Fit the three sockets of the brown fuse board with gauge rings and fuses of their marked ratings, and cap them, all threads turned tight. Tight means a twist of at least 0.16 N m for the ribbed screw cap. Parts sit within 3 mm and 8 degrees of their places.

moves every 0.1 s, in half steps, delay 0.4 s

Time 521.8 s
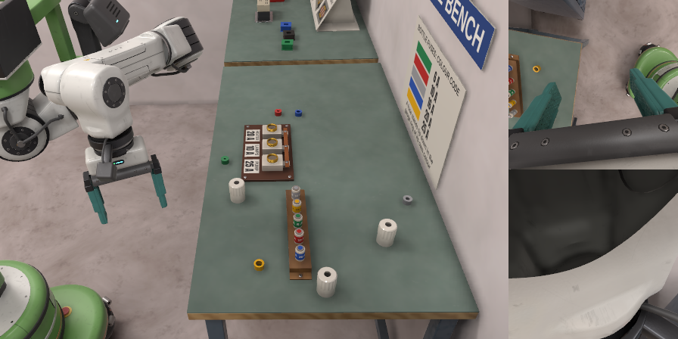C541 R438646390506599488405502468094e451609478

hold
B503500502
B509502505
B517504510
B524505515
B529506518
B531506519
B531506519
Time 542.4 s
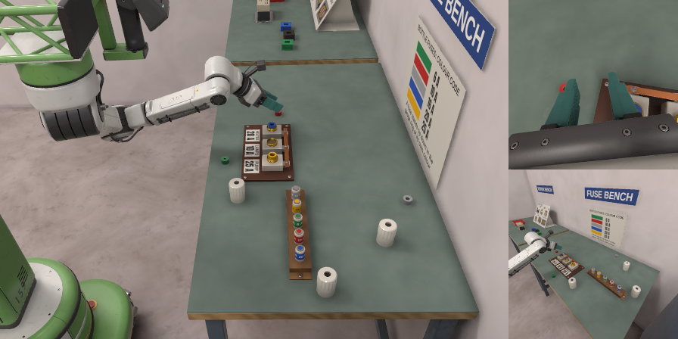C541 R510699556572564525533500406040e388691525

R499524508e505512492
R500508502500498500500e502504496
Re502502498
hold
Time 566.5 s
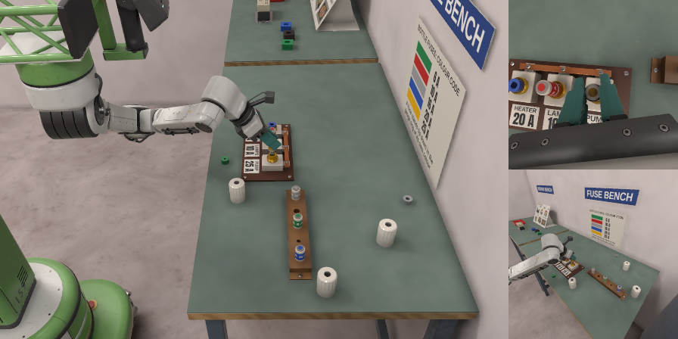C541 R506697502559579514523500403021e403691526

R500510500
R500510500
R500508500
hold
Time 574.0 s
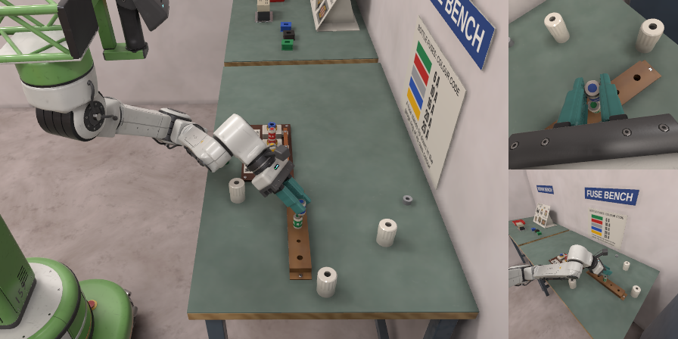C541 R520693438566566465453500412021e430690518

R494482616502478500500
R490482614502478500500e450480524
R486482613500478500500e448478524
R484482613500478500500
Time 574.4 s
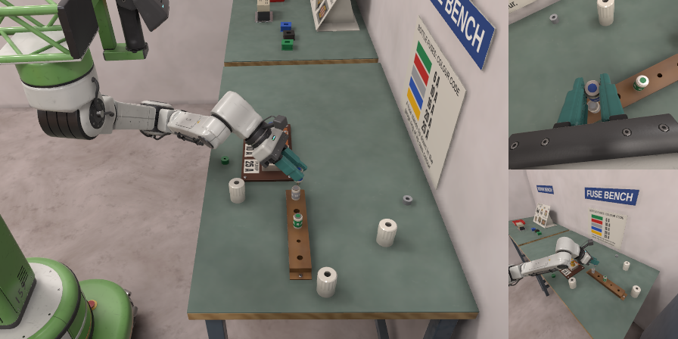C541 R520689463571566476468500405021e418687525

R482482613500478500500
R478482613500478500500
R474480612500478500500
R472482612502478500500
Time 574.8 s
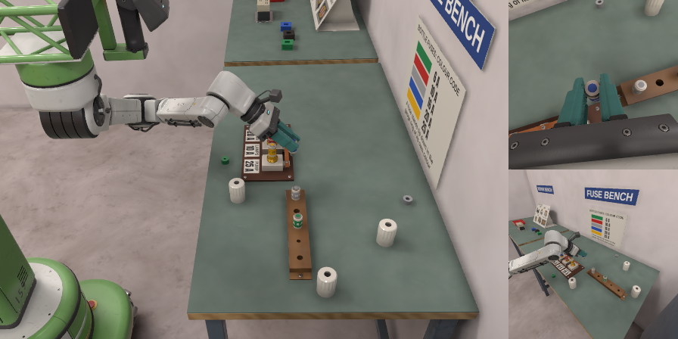C541 R518686488574566488484500401021e406683530

R470490610502478500500e457484506
R471504606500476500500
R477538584500478500500
R483568559500482500500
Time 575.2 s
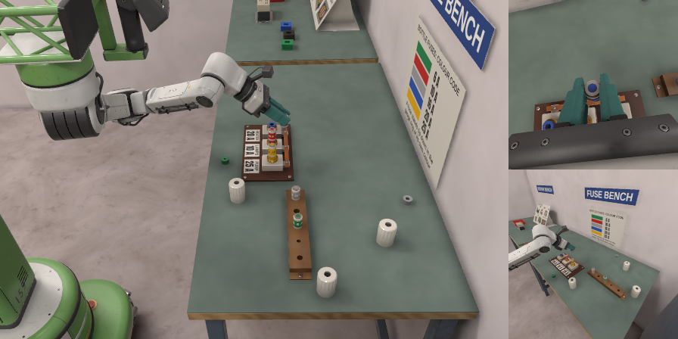C541 R514682513575566500500500400021e395681533

R491568529500486500500
R495550510500492500500
R500528502
hold
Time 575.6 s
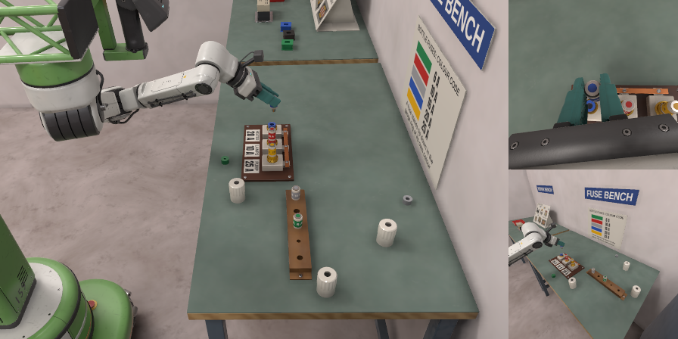C541 R508684535574566512517500401021e387681532

R500500498
hold
hold
R500504500
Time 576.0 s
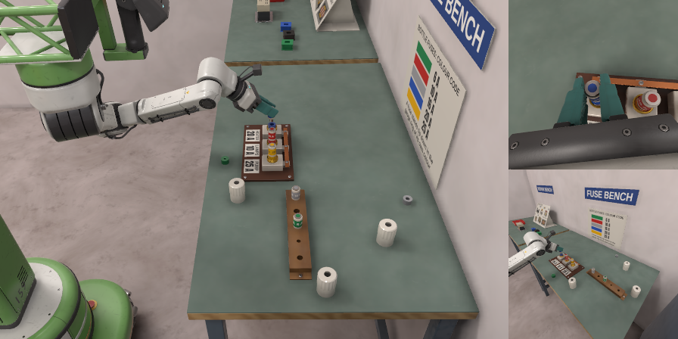C541 R506695539573566517523500403021e384689526

R500508500
R500510500
R500510500
R500510500
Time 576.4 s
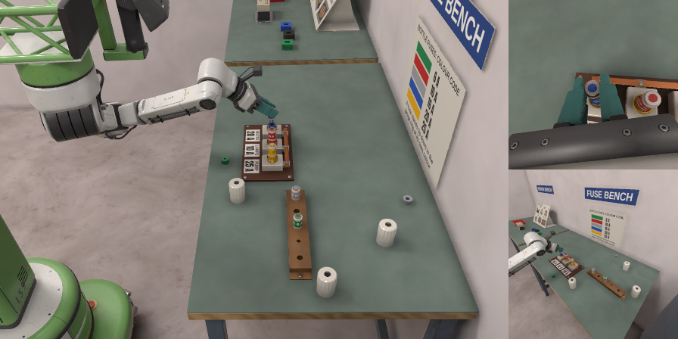C541 R506695539573566517523500403021e384689526

R500510500
R500510500
R500510500
R500510500
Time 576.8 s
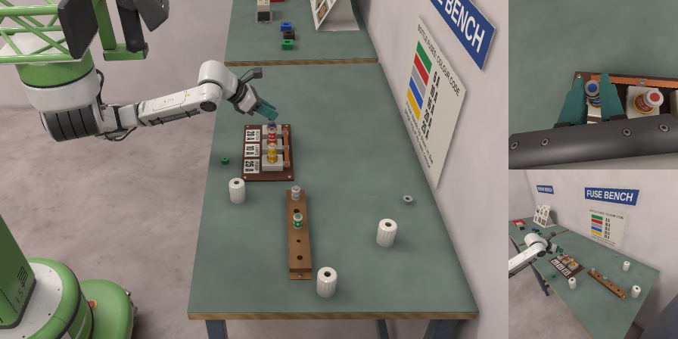C541 R507697539573566517523500403021e384690526

R500508498
R498504498
R498502500
R500500500
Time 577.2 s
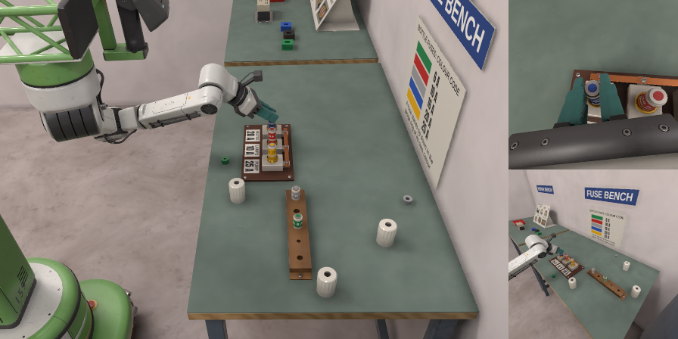C541 R507700539573566517523500403021e384691524

hold
R500498500500500500513
hold
hold
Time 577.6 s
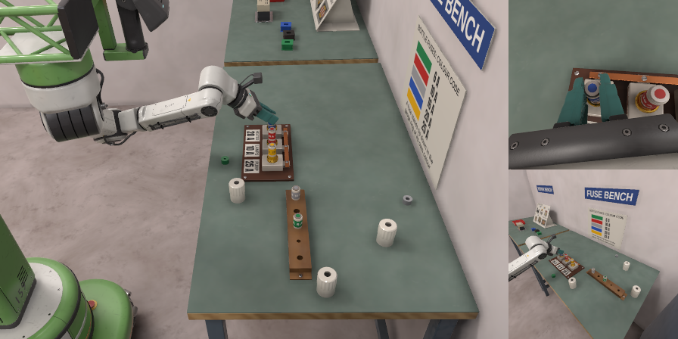C541 R506701539573566517523500403021e384692524

R500500500
hold
hold
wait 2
R500476500e503482514
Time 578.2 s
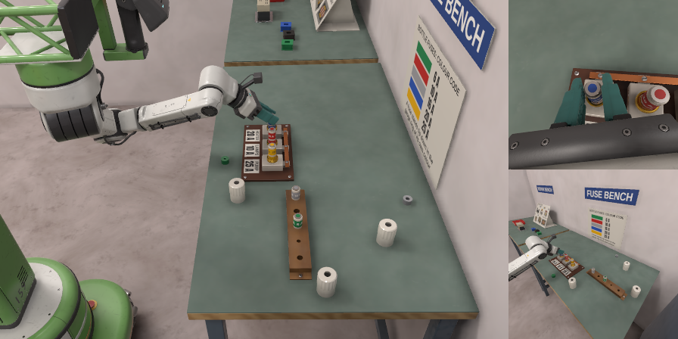C541 R506701539573566517523500403030e384692524

R502454496500500502500e510468527
R514442475501500506500e531458535
R528444450501502512500
R543462425501504516500
R550482412500506518500
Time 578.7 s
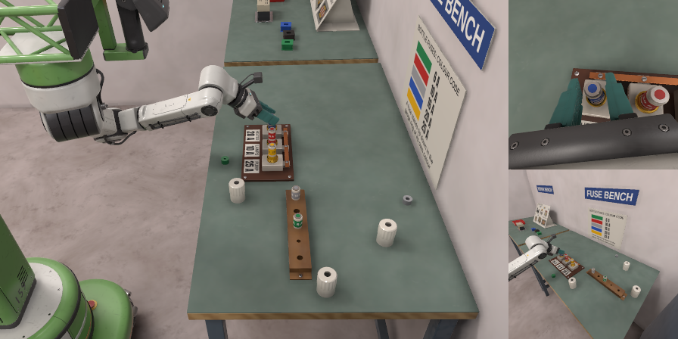C541 R507699539573566517523500403034e384691525

R554498406500506520500
R554502406500506522523
R554506406500508522500
R554506406500508520500
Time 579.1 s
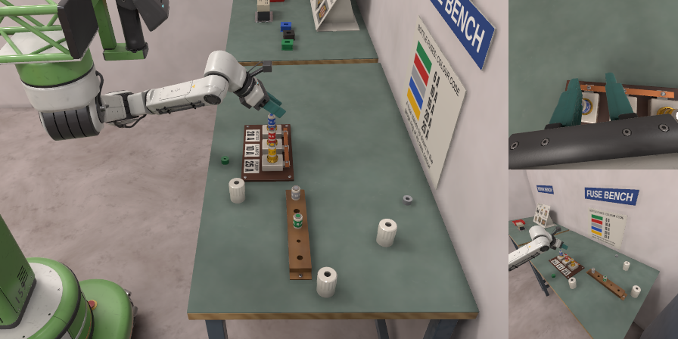C541 R512689529568571517522502402034e395681532

R554506406500506520500
R552504404498506520500
R552504404498508520500
R552504406498508520500
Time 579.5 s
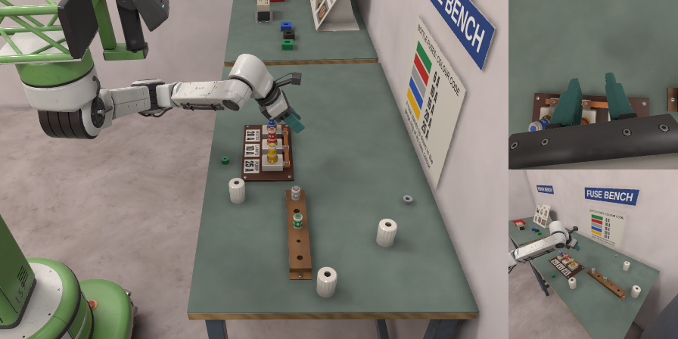C541 R524689509556581514516505401034e419673533

R554504406498508520500
R554504406498508520500
R552504406498508520500
R552504406498508520500
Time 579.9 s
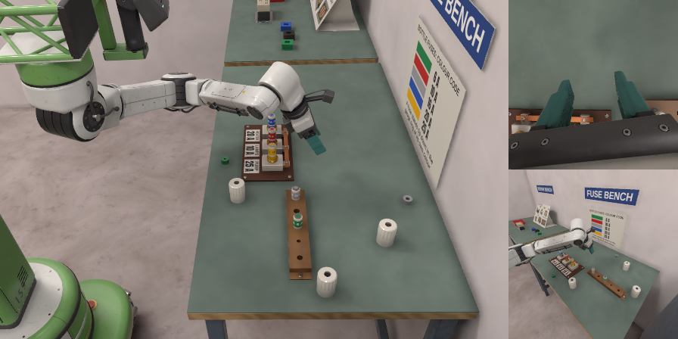C541 R536690489544589510510507401057e442666526

R552502406496508520500
R552502404496508520500
R552504406496508520500
R552508408496508518500
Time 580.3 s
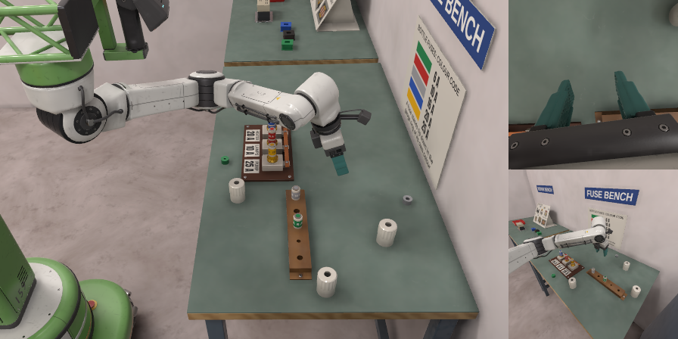C541 R548692468530595507503507400057e463658512

R545514416496508518500
R541522425497508516500e539464379
R531528446497506512500e525470400
R519532471497504508500
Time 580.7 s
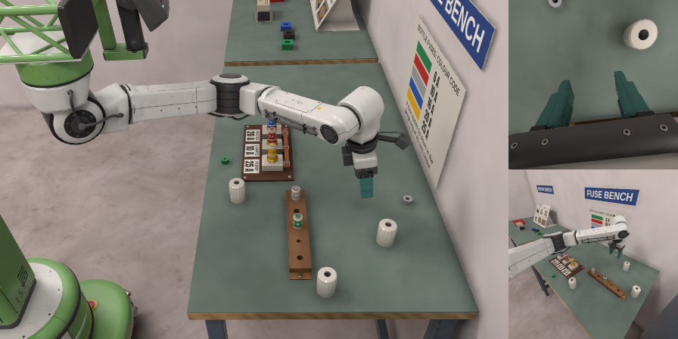C541 R559693448514599504496504400057e479650491

R509526491
hold
R500500500500500500500
hold
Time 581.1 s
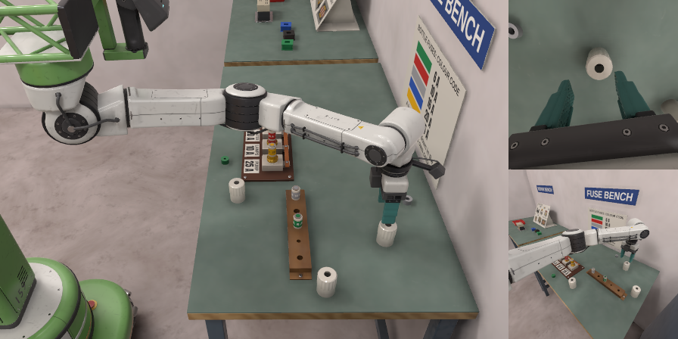C541 R568697431502600501490501400057e488643465

R500500500
hold
R500512500
R502528496
